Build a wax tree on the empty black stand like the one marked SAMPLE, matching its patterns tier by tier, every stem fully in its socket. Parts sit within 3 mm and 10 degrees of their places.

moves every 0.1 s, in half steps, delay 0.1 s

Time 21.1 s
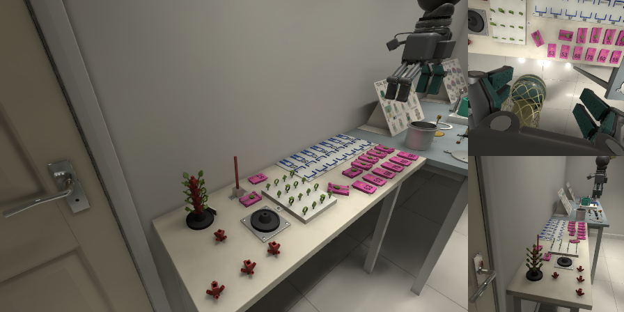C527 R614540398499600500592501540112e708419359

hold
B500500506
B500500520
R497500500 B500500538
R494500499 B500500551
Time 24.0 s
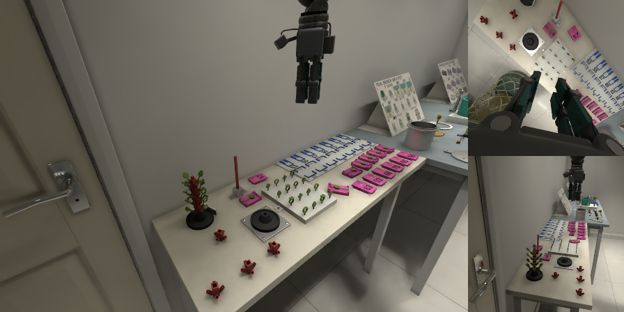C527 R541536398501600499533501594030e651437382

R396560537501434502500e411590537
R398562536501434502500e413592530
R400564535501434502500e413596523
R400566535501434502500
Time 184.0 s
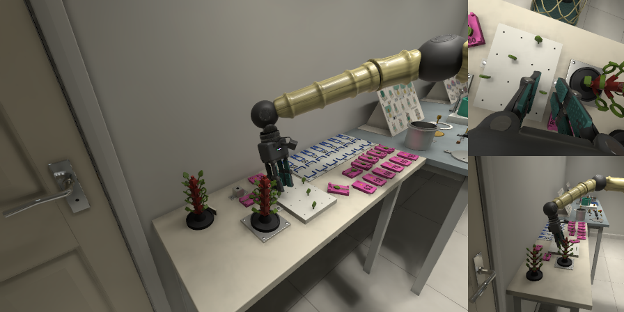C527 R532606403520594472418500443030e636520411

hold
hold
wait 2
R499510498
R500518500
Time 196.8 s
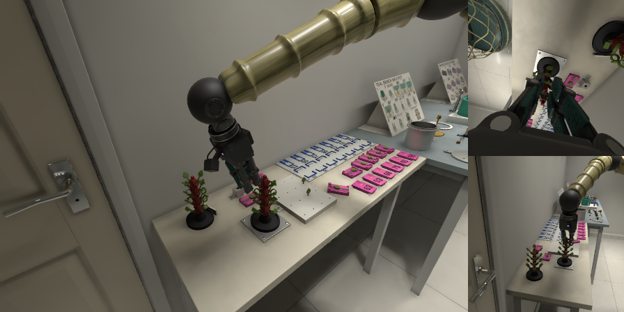C527 R504578369528594520443500582017e598483376

R499502506501500502500
R499502506503498500500
R500504507503498500500
R500504507503498500500
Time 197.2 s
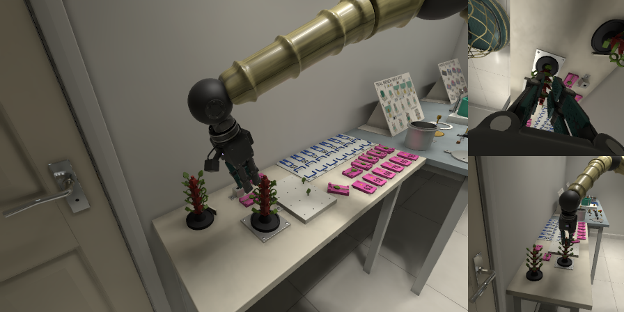C527 R504579370528594521442499581017e598483376

R502506506
R505506504
R507508503
R508510504
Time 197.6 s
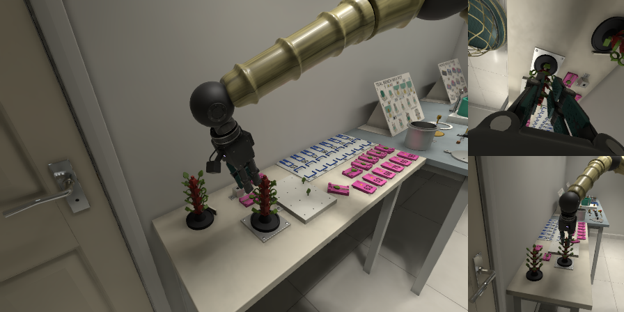C527 R505580371528594522441498581017e599483377

R509514506
R506510505
R502504503
hold
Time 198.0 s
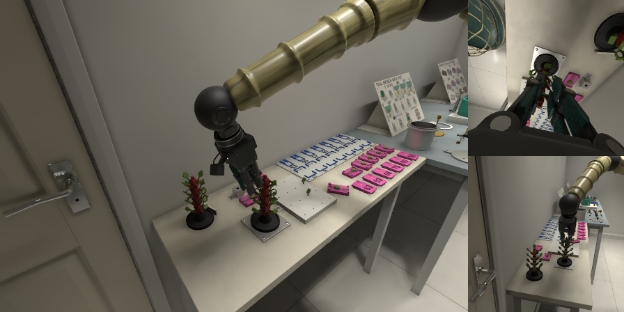C527 R506583372528594522441498581017e599484378

hold
hold
hold
R502500499
hold
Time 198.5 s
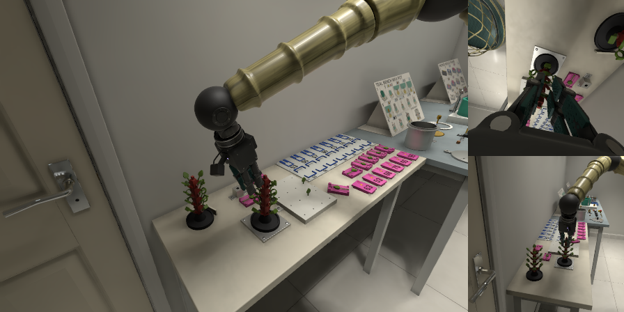C527 R506583372528594522441498581017e599484378

hold
hold
R500500500500500500513
hold
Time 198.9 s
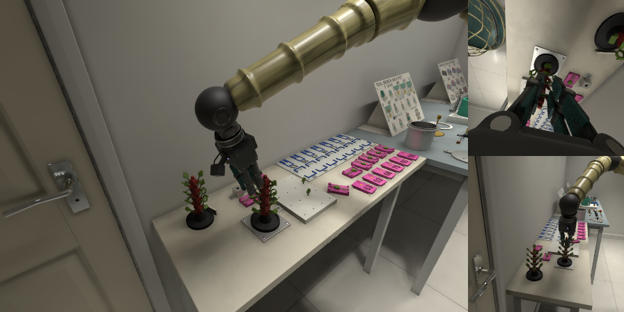C527 R506583372528594522441498581017e600484378

hold
hold
R499496498
R498492497
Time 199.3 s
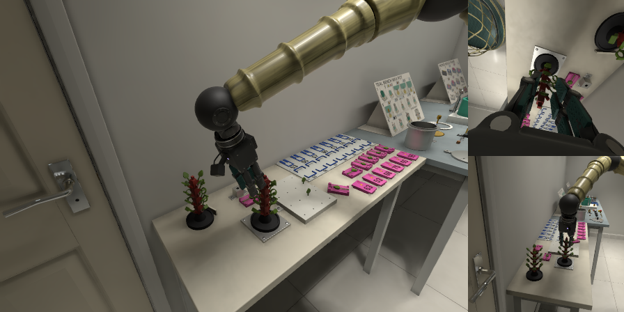C527 R506583372528594522441498581030e600484378

R491480494e499500498
R483462487
R495444493500494503500
R524428510496486505500
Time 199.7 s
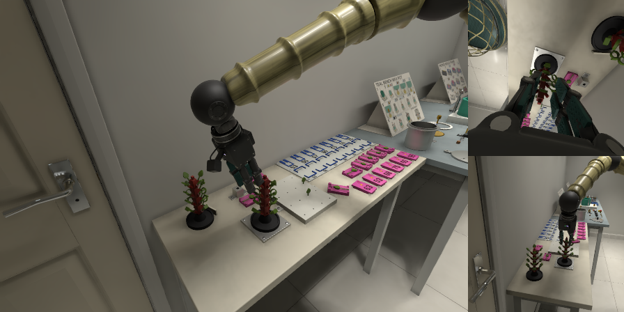C527 R504578371528594522441498581030e599483377

R559440534488468511500e588434548
R586476554478442518500e626422562
R595512560471426518500e632428558
R586530551469426515500e620464557
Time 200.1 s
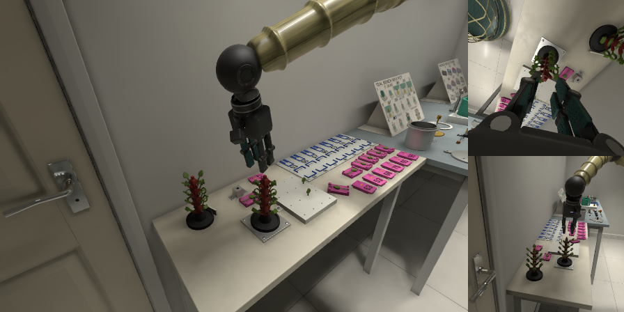C527 R515567377514597520423498563030e617468385

R577540546467428512500e616522579
R577550548465428506500e610574596
R580558553464424501500e601602593
R578562550463424497500e578608574
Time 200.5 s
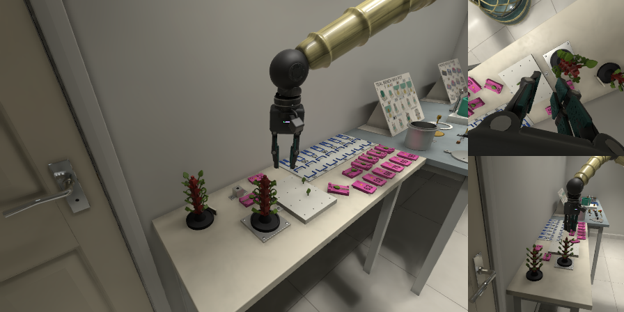C527 R533575388499600499401499512030e642470401

R574564545464424491500e552606556
R572570542470430489500e531596539
R566580541477446489500e516578526
R553582533486464490500e504564516
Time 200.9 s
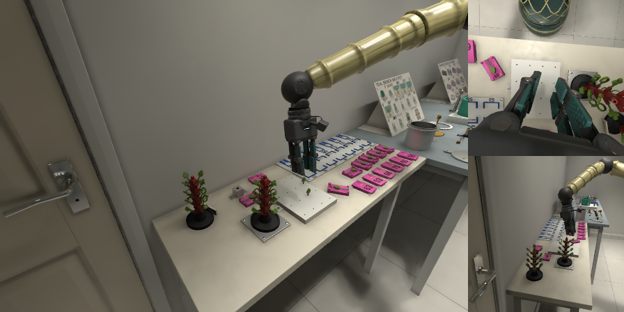C527 R550589398511596476409500457030e656493414

R530570518494482495500
R511552505
R502530499
R500512500
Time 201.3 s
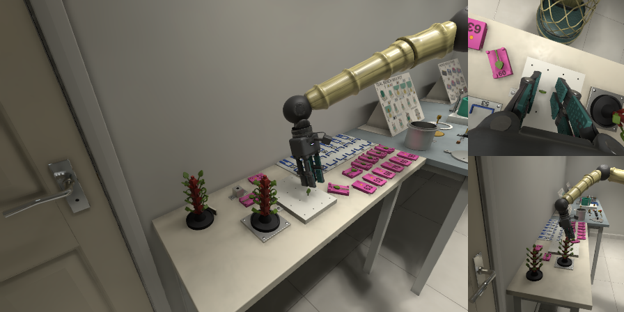C527 R557605403519594472418499443030e656503416

hold
R500500500
hold
hold
hold
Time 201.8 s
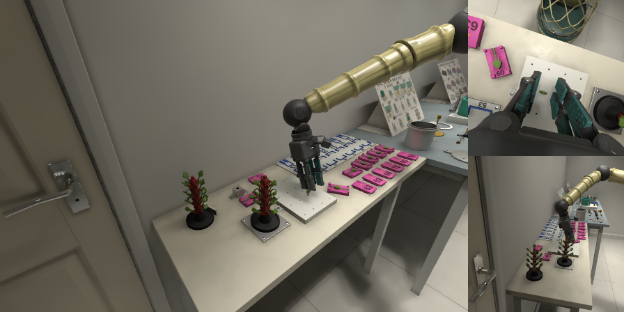C527 R557607403519594472418500443030e656504416

R499508498
R499518498
R499524498
R498524501
R500518500
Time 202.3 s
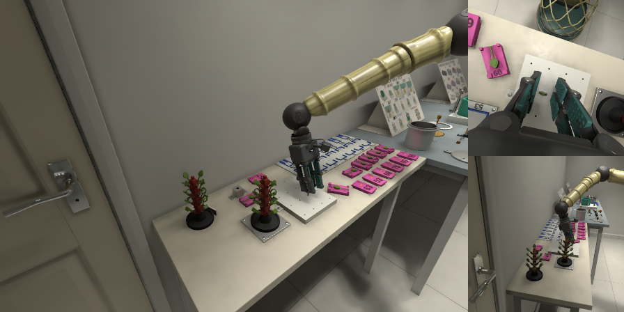C527 R557610403519594472418500443030e655506416

R500512500
R500508497
R500504497500500500470
hold
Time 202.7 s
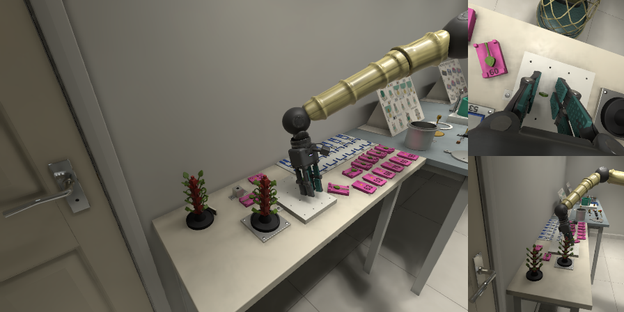C527 R557613403519594472418500443030e654507416

hold
hold
hold
R500496500
R500492500
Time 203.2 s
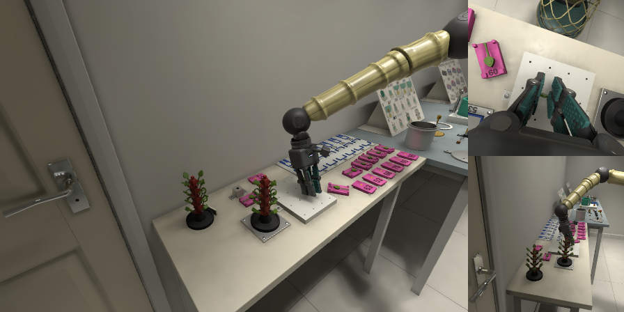C527 R557613403519594472418500443016e654507416

R500480500e506496501
R500468500
R498454501
R494442499500504500500
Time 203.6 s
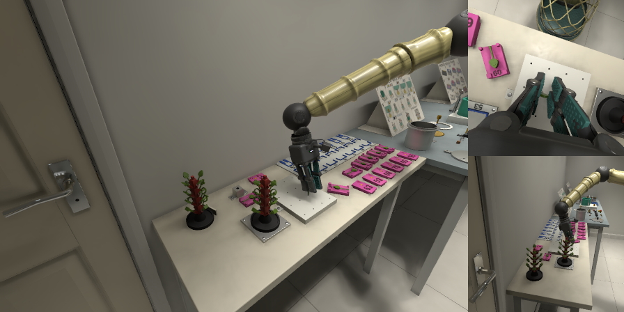C527 R557608403519594472418500443016e655506416

R484438499503518500500
R473440500507536503500e509466496
R458446500513562505500e513458493
R452452502519582506500e509446489
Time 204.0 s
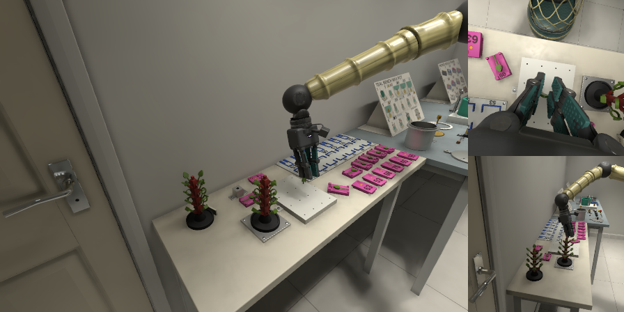C527 R553595403512595473408501461016e657498415

R450454502520590503500
R448456503520592500500
R448460503522592496500e459422460
R446462504521592492500e442424450
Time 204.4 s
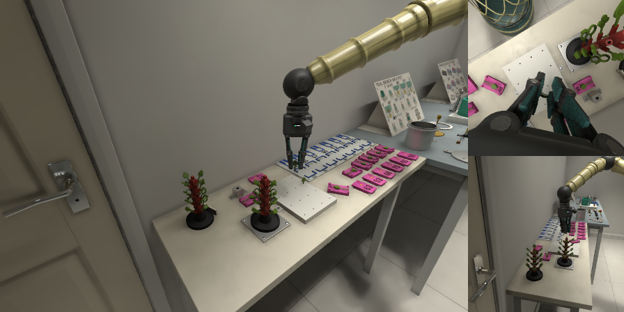C527 R542586404496599485404501528016e655484411

R446462504519594489500e424426439
R445462502517596486500e411434431
R443464499514596482500e402452428
R442466498512596479500e398470426
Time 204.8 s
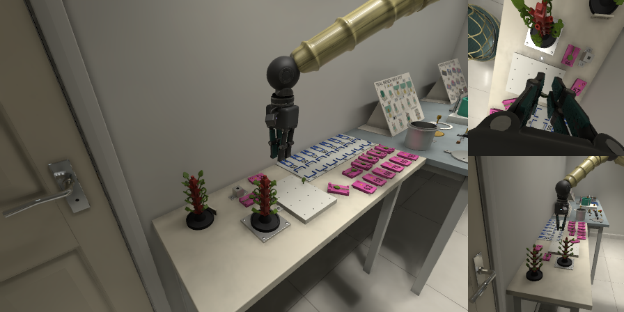C527 R530577405501600499447501585016e639469399

R442470495508596480500e399492432
R440472492505598479500e402512439
R439478487499596478500e407532449
R439484480495594479500e414548459
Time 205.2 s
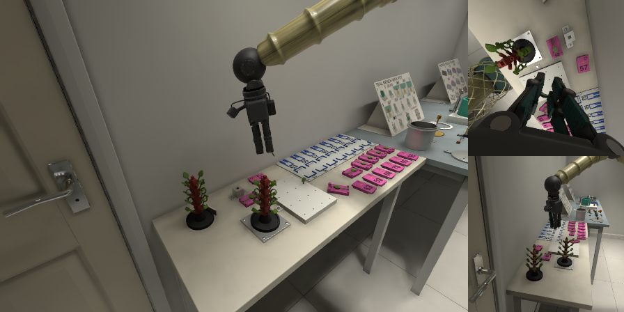C527 R517571404517599497518500598016e617466384

R440496472492592481500e429556470
R446508465490584485500
R463524462490564490500
R484538460494538495500
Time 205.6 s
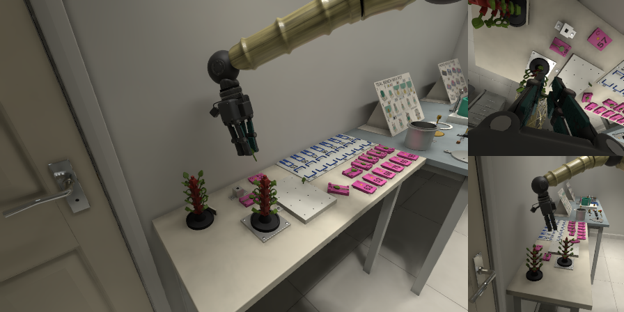C527 R504570397521595477575500567016e601477376

R501536467497518500500
R513528481
R514516492
R509508496
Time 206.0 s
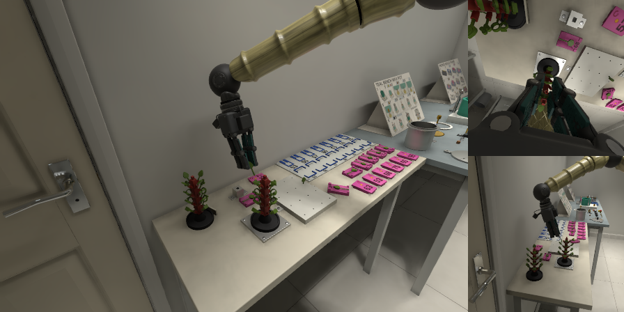C527 R505578391519594472582500557016e600479376

hold
R500502500
hold
hold
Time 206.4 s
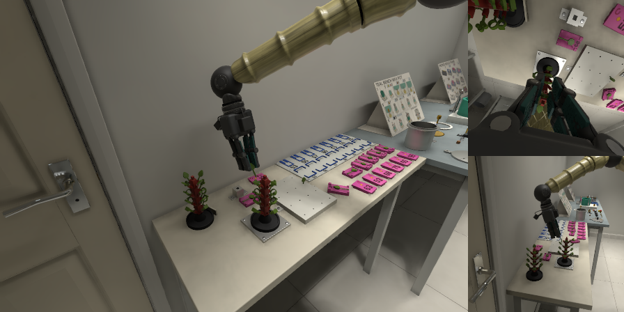C527 R505578391519594472582500557016e601479377

hold
R502498499
hold
hold
R503500500500498497500
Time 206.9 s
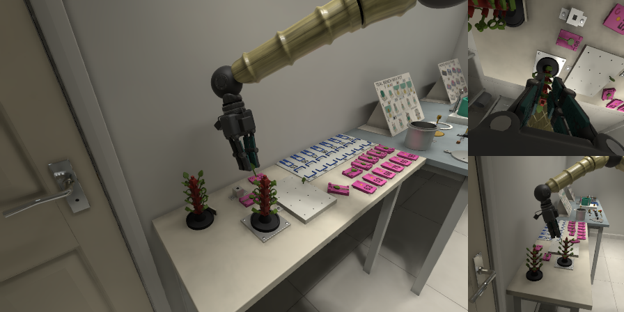C527 R505578391519594472582500557016e601479377

R504502499
R507504500502496496500
R509504499504496495500
R508504497
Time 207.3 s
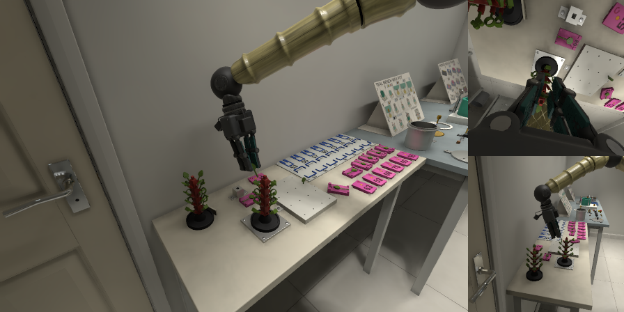C527 R507579392522594474581498559016e600479376

R507506495502498499500
R505506497
R505508494
R504510492
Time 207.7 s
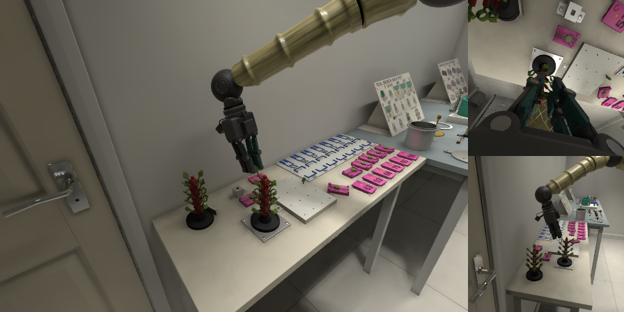C527 R508580391523594475580496560016e600478376

R504510492
R504508495
R502504496
R500502497
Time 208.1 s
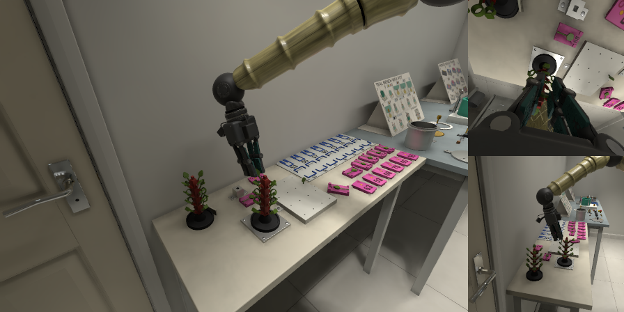C527 R509582389523594475580496560016e600478376

hold
hold
hold
hold
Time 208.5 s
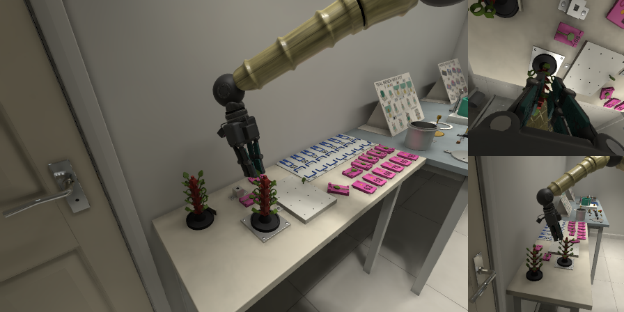C527 R509583389523594475580496560016e600478376

hold
R500500500500500500513
hold
hold
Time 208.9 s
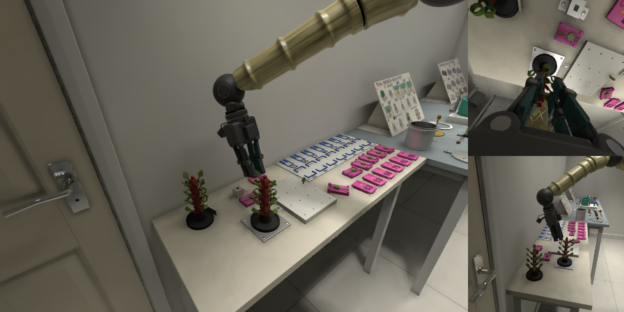C527 R509583389523594475580496560026e600478376

hold
R500498500
R500496500
R498488504
R493476510
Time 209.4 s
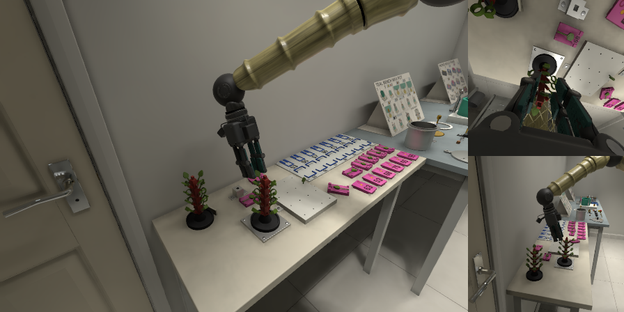C527 R509582389523594475580496560030e600478376

R490464517e498502501
R491456526500496500500e502502503
R505458538502480503500
R525468546507456507500
